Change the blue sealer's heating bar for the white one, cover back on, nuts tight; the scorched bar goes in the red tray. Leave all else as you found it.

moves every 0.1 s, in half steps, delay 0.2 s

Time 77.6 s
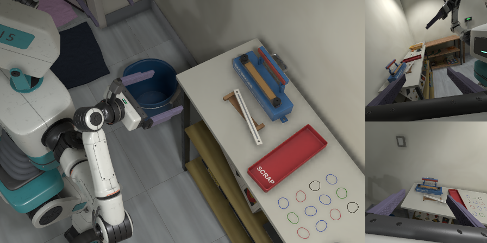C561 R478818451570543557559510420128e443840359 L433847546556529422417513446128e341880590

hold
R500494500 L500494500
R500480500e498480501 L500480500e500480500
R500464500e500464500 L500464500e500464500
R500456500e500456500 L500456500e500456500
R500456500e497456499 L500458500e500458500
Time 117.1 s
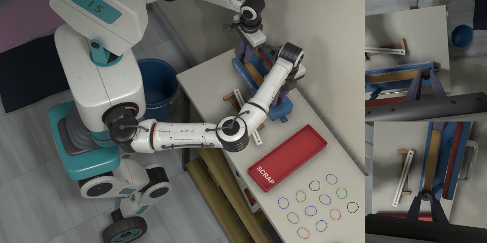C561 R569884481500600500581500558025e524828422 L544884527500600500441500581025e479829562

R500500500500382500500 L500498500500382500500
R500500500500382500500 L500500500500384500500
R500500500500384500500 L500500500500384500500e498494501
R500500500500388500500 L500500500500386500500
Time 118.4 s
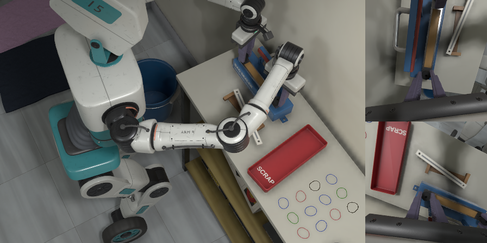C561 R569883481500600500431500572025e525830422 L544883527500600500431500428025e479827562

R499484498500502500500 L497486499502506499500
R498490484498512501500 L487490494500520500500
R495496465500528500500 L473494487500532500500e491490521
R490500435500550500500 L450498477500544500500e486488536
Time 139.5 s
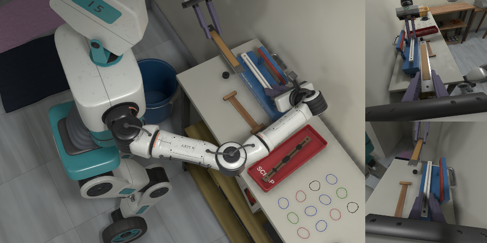C561 R564881491466570563588500547018e524843409 L518873543536564433412500452032e427851617

hold
hold
hold
R500504500
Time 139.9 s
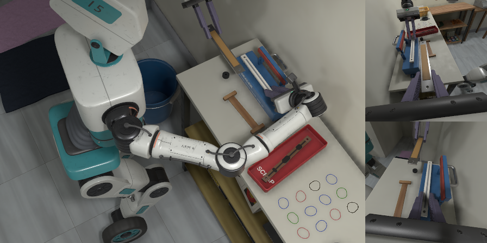C561 R564883491466570563588500547018e524843409 L518873543536564433412500452032e427851617

R500510500
R500520500
R500524500
R500518500
R500510500
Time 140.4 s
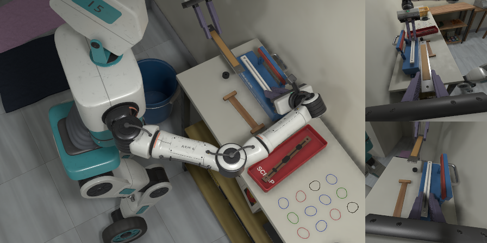C561 R564885491466570563588500547018e524844409 L518873543536564433412500452032e427851617

hold
hold
R500504500500498500514
hold
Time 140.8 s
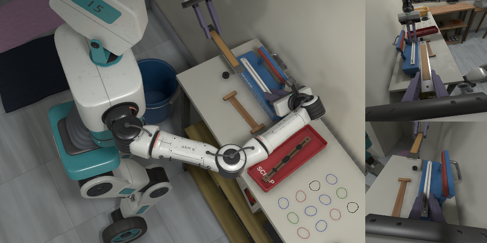C561 R564887491467570563588500547018e524845408 L518873543536564433412500452032e427851617

hold
hold
hold
hold
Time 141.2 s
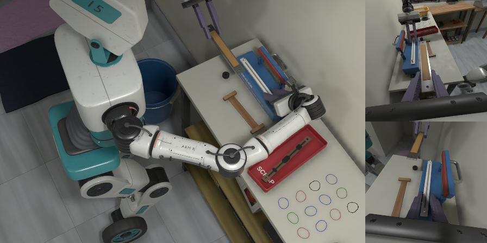C561 R564888491466570563588499548031e524845409 L518873543536564433412500452032e427851617

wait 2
R497502499
R502492493
R505478485
R512458476
R516448468
R511462468494494496500 L507500497
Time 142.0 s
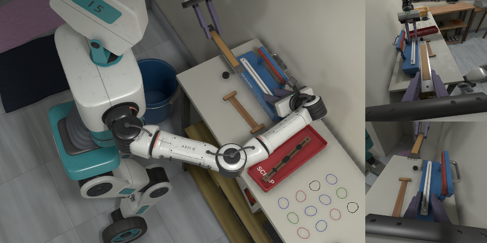C561 R565886490466570562588500548032e524845409 L518873543536564433412500452032e427851617

R503486469486486486500 L518502491
R497502458472474472500 L543506479
R494506440461462461500e497452499 L568510465
R496508429455454455500e493448492 L578514452
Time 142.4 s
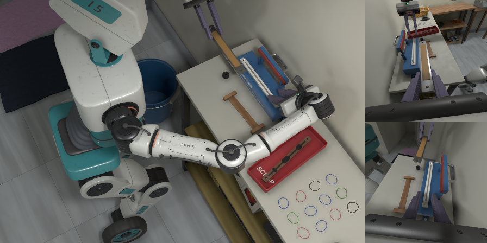C561 R567878482467577555584497555032e524838410 L521874542536564433412499452032e432851615

R499510425451452452500 L580514445
R500520434455456455500 L575512439
R502534445462462463500 L565514436
R501544465476476477500 L553514438e551496459
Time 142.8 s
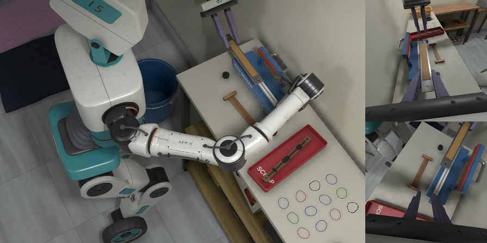C561 R566880467486598516558495581032e521829405 L538876531536564432412499453032e450852606

R500544483489490489500 L539512446
R500532496497496497500 L524512467
R500516500 L509514486
R499506503 L501510497
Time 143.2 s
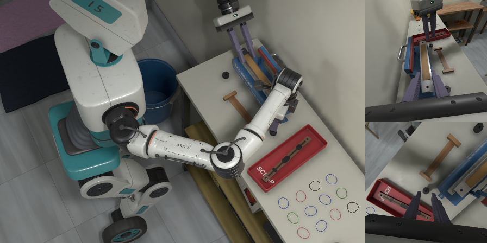C561 R566889460500600500545500590032e520831402 L548879519536565433412500452032e459852598

L498506501
hold
hold
L500500500
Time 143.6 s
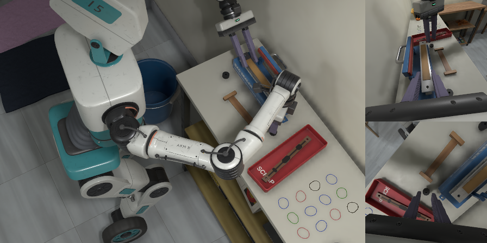C561 R566891460500600500544500590032e520831402 L549882518536564433412500452032e459853598

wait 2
L500500500
L500502500
L500508500
L500512500
L500510500
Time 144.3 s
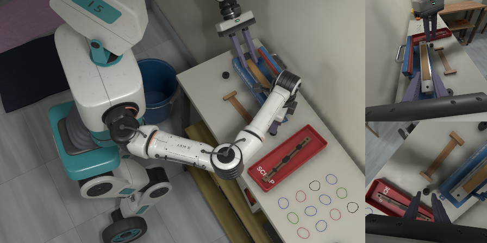C561 R566891460500600500544500590032e520831402 L549882518536564433412500452032e459853598

L500506500
hold
hold
hold
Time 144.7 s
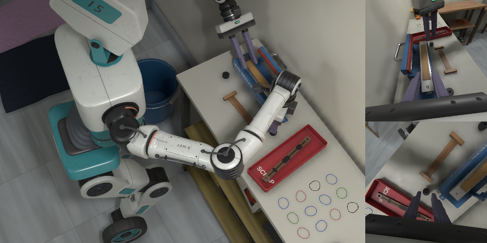C561 R566891460500600500544500590032e520831402 L549884518536564433412500452032e459854598

hold
hold
hold
L497498499
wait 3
L500502500
L500506500
L499512498
